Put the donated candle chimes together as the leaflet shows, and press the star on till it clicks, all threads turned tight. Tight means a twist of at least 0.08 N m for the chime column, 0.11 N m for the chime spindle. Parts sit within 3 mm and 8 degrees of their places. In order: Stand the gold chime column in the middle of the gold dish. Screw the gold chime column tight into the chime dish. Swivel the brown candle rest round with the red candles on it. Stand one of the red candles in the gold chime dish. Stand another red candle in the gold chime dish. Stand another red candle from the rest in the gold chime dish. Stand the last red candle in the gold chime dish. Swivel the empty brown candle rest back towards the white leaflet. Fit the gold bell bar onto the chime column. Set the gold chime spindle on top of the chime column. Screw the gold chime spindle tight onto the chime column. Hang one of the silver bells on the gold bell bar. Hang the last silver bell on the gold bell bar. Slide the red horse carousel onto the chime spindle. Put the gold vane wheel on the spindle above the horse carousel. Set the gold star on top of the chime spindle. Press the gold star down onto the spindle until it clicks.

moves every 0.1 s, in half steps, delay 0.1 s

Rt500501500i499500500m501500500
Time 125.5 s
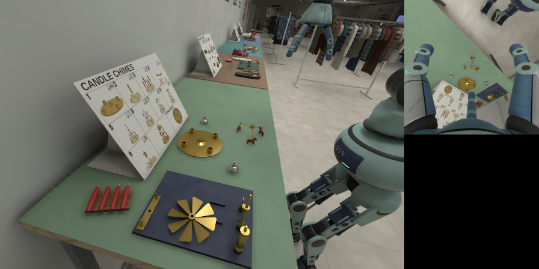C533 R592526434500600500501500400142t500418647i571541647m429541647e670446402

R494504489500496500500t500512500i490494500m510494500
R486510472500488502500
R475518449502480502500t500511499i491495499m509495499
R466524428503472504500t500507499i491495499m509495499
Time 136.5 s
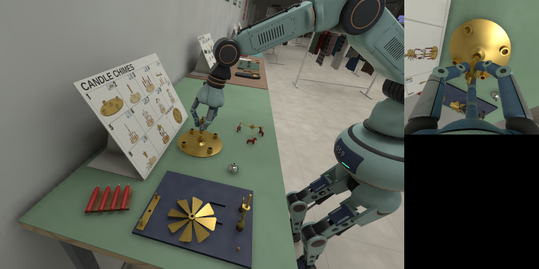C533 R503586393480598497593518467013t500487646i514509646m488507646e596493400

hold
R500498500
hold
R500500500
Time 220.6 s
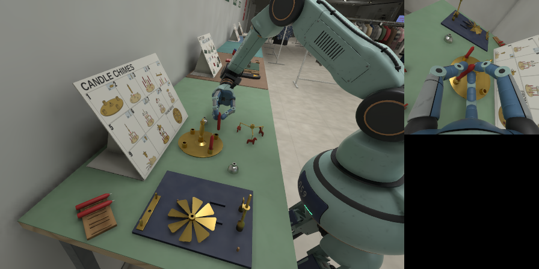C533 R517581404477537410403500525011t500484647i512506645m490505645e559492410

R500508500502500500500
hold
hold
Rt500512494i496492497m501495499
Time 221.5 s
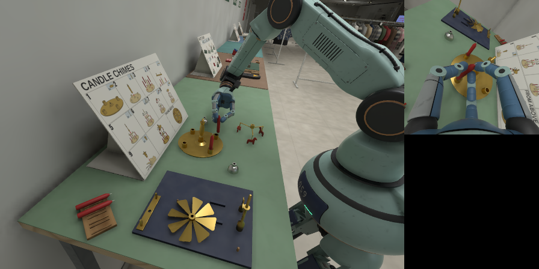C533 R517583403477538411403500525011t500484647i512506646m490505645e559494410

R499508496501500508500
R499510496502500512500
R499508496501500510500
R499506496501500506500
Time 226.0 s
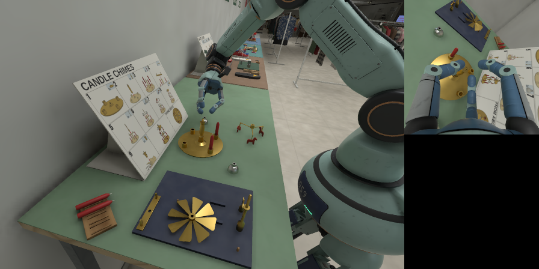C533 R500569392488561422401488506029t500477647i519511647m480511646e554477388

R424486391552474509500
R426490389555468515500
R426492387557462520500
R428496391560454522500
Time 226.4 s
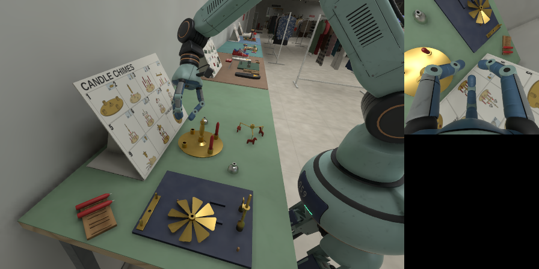C533 R484567369497586449404483478029t500477647i519511647m481511646e552468366

R431498395558448522500
R433502398555442521500
R431506399555440519500
R426514401553444517500
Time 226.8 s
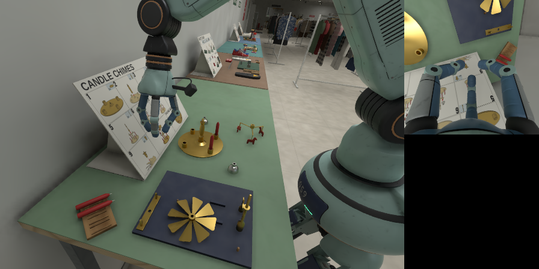C533 R468568348495599488425489435029t500477647i519511647m481511646e548469348

R418522402550448513500
R415532411544460510500
R410540418536472511500
R409548424530482512500
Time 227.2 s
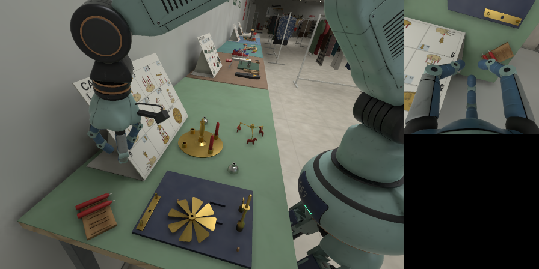C533 R453571331487598516450508414029t500477647i519511647m481511646e540479335

R413554429526490514500
R429560441520496513500
R448562459512500510500
R471558482
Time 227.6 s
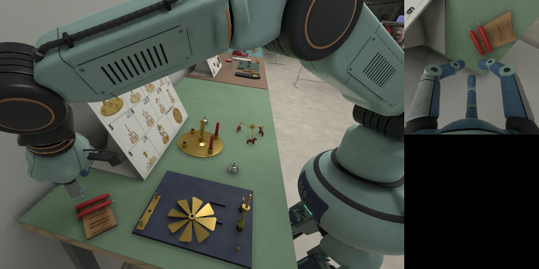C533 R432583315476591534457521412029t500477647i519511647m481511646e526507320

R490548497503500504500
R499528504
hold
hold
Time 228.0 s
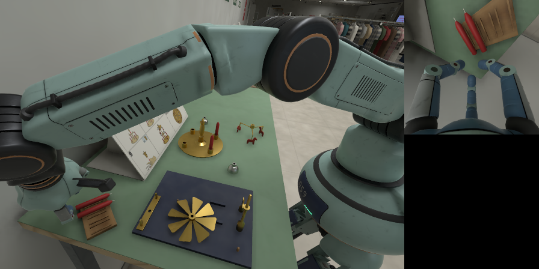C533 R430591313474590535457522413029t500477647i519511647m481511646e525512319

hold
hold
hold
hold
R498516500
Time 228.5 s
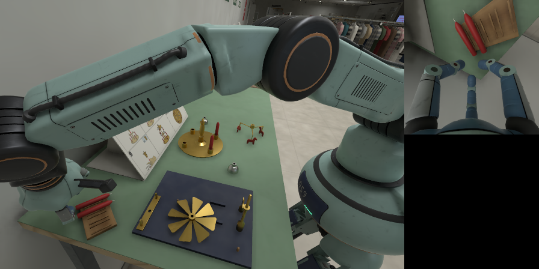C533 R430591313474590535457522413029t500477647i519511647m481511646e525512319

R496532499500500498500
R500534502
R509524507
R516510512
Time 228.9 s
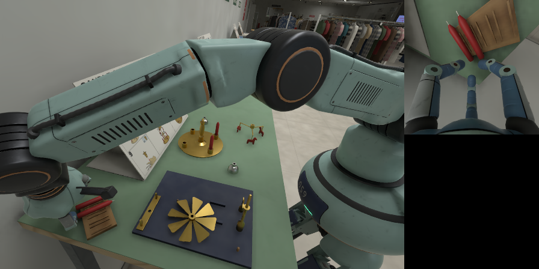C533 R430597314474590535457522413029t500477647i519511647m481511646e524516319

R518502514
R518500514
R518500514
R514498510
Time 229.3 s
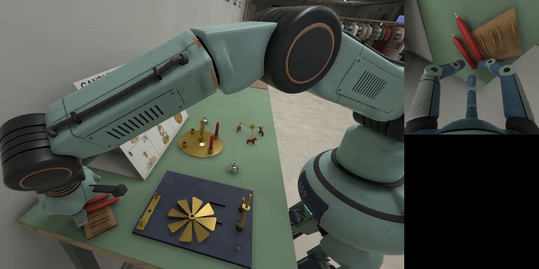C533 R434598317474590535457522412029t500477647i519511647m481511646e526508320

R509494507
R503486504
R502478502500498500500t500501500i499499500
R506478501497488496500t500504499i495497498m504497499
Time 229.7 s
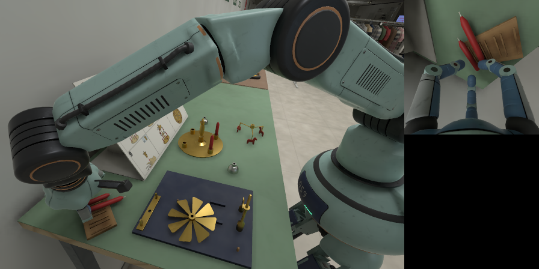C533 R436595318474590535457522412029t500477647i519511647m481511646e527504321

R513484504493476493500t500501500i499499500m499500500
R521494509490462487500t500503499i496497498m504498499
R528500512488448486500t500500501i501501501m500500501
R530504512484440488500
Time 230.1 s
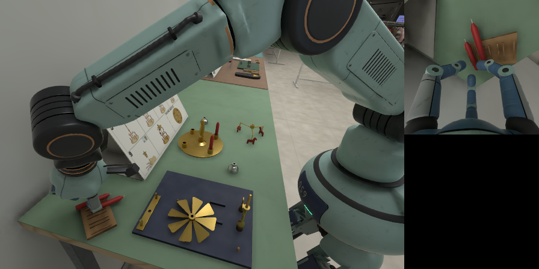C533 R439593319473593524479519404023t500480646i516509646m482510646e529498325

R532504514484440490500
R532502514485438492500t500499500
R530502512483438496500i501500500
R528504512484442498500
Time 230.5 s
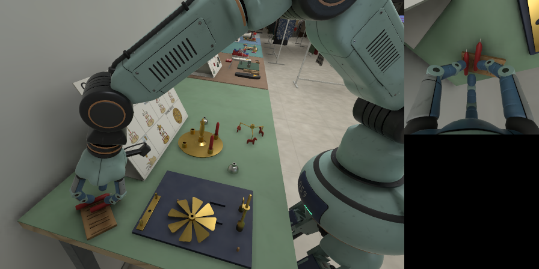C533 R447594321473596498530506405025t500479647i518510647m482510647e534486335

R526504511486448502500
R521502507490458503500
R515502506492470501500
R506502503496484501500
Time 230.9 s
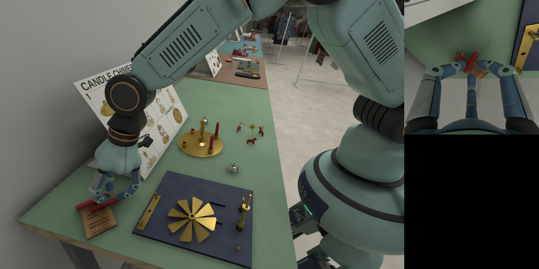C533 R451594322474595484556501417026t500479647i518510647m482510647e536483339

hold
R500500500
hold
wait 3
R502512500
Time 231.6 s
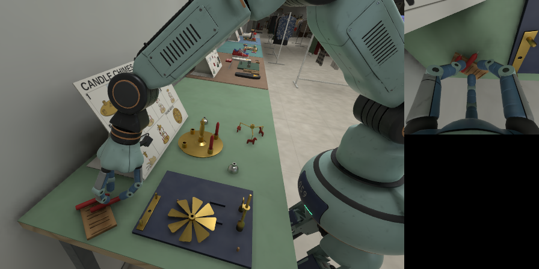C533 R452595322475595482559500420026t500479647i518510647m482510647e536483341

R504524501
R502530502
R500526502500502500500
R500516500
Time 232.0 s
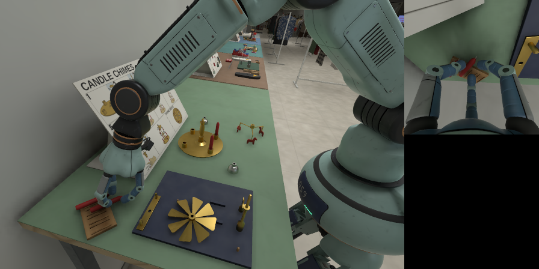C533 R452600323475595482559500419026t500479647i518510647m482510647e534485340

R500506500t500506500i495498500m505497500
R500502500
R500502500t500506500i495497500m505497500
Rt500506500i495497500m505497500
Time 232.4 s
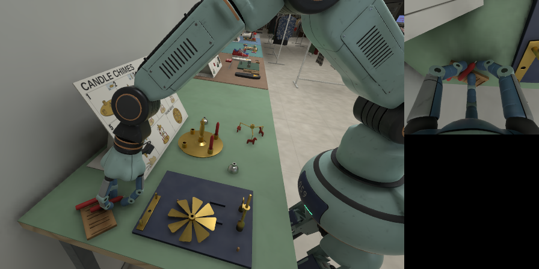C533 R452601323475595482559500419019t500483647i515509647m485508647e534486340

Rt500503499i498498499m503498499
Rt500505497i494496496m507496496
Rt500508495i490493493m510494493
Rt500510495i489493494m510493494
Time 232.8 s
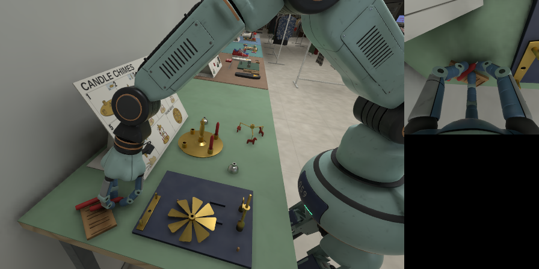C533 R452601323475595482559500419013t500484647i513508646m489507646e534486340

Ri491493495m506494496
Rm503494497
hold
R500498500i493493495
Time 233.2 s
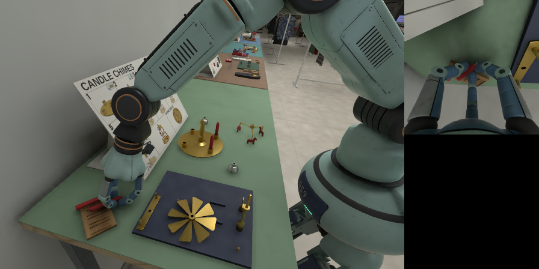C533 R452601323475595482559500419010t500485647i511508646m491507645e534486340

R500488500
R502474500
R505458503504496499500i494492496m503494498
R510448511510490501500
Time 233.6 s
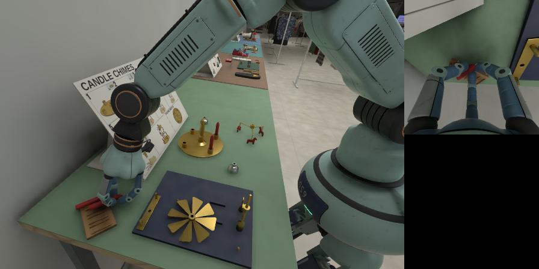C533 R452598323475595482559500419010t500485647i511508645m491506645e535484340

R526444527525474505500
R543446545541458504500
R553452561552450499500
R557462575559450492500t500510495i494492496m502494498
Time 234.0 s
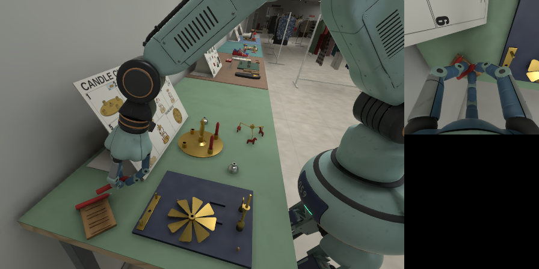C533 R458587329475597494573515433011t500485647i511508645m491506645e542475340

R557468591564456483500
R555472601567466474500
R551476604564480467500
R547482606561494463500
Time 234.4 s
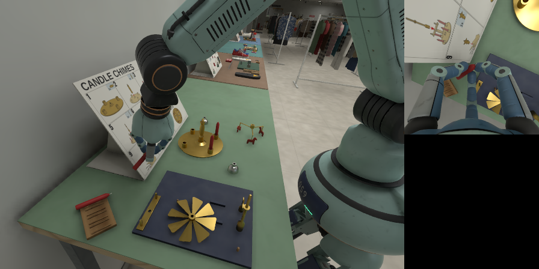C533 R472579351485593535593525473011t500484647i511507645m491506645e549469339

R546486611558508464500i495491496m501494498
R544486611556516466500
R544488615552524466500
R545492617548530467500
